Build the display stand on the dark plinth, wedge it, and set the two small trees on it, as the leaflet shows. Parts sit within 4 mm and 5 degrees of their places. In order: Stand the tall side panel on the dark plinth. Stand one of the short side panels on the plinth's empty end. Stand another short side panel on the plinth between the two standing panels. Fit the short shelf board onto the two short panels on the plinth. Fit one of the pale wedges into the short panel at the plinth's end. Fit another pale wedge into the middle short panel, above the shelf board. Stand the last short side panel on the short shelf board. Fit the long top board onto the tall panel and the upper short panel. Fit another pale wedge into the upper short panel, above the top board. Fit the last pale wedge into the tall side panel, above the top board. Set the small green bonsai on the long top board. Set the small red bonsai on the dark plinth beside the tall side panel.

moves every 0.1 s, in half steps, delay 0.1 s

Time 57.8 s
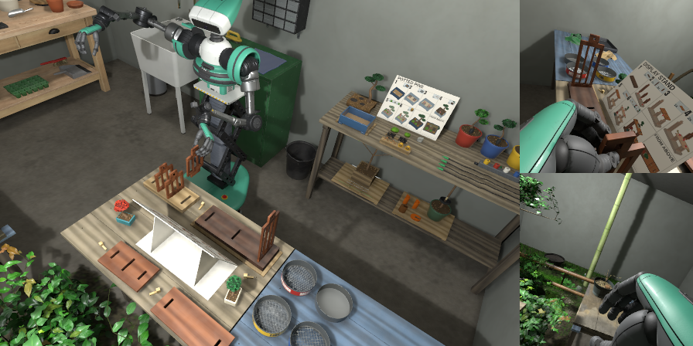C544 R320690631497585448440457433029t515525624i521569625m504569626r488570622l472571610e352690750 L455757537452557434419500559004t516460625i521441623m504441626r488431622l472428609e518773627

L550548405e521486482
L550544401500498500500e511484472
L546540397e503482465
L544536399e496478461
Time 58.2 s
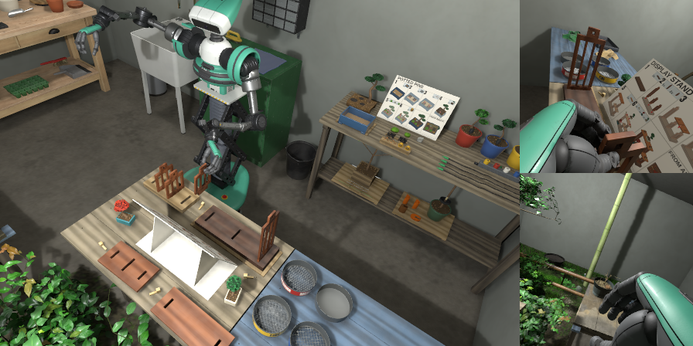C544 R320690631497585448440456433029t515525624i521569625m504569626r488570622l472571610e352690750 L466767518452557434419500559004t516460625i521441623m504441626r488431622l472428609e523770623

L538532405e492476460
L531534418
L520538446
L509540473
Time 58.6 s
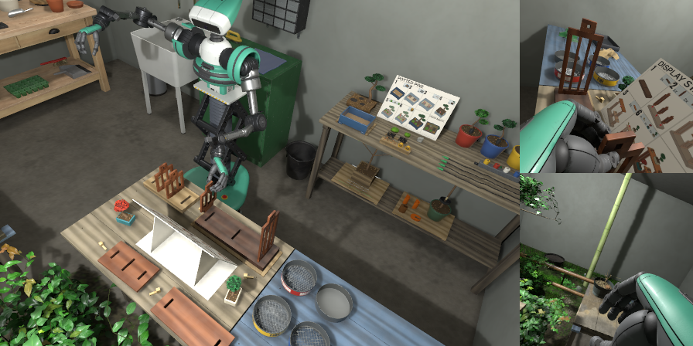C544 R320690631497585448440457433029t515525624i521569625m504569626r488570622l472571610e352690750 L474774499452557434419500559004t516460625i521441623m504441626r488431622l472428609e522766616

L501528492
hold
hold
hold
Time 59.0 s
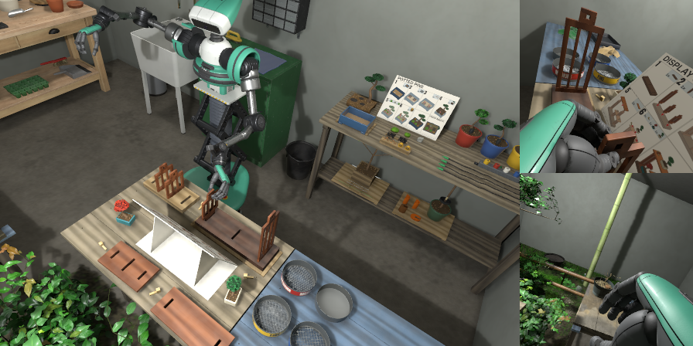C544 R320690631497585448440457433029t515525624i521569625m504569626r488570622l472571610e352690750 L475780495452557433419500558004t516460625i521441623m504441626r488431622l472428609e520766615

L497500503499502497500
L494502504497506495500
L494504506497508495500
L494504506497506495500
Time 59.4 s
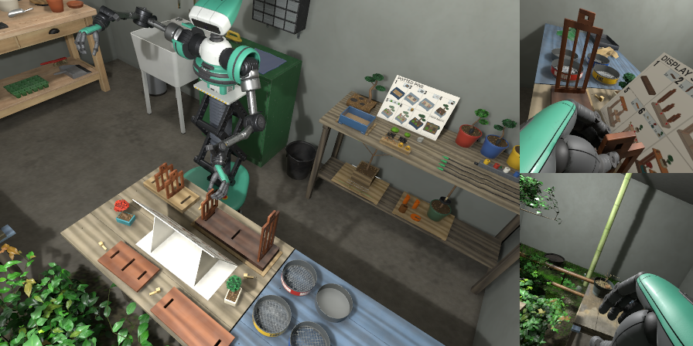C544 R320690631497585448440457433029t515525624i521569625m504569626r488570622l472571610e352690750 L475780496452557434420502560004t516460625i521441623m504441626r488431622l472428609e521766615

L496506505
L499510502
L500512500
L500510500
